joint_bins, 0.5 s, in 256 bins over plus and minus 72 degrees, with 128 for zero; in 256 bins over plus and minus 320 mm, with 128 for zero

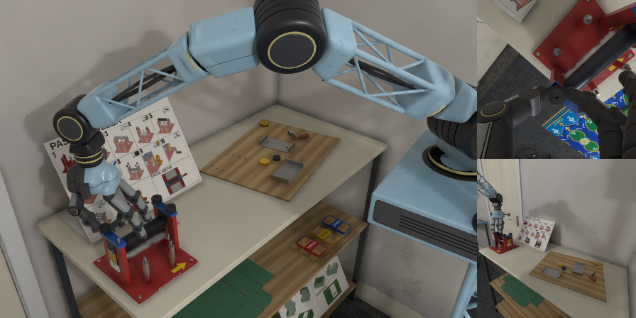R joints -56 57 -30 71 28 59 169, 696 533 1014, 0 -2 -100, -82 -58 1, 20, tips 0 -22 175, 30 95 176, 0 21 178, -30 95 176. Torso joints 613. Camera -66 1014 1707, 51 -68 -52, -80 -60 -1

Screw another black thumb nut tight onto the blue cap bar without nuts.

131 120 130 133 123 130 111 41 128 121 131 128 131 126 128 139 132 128 131 127 128
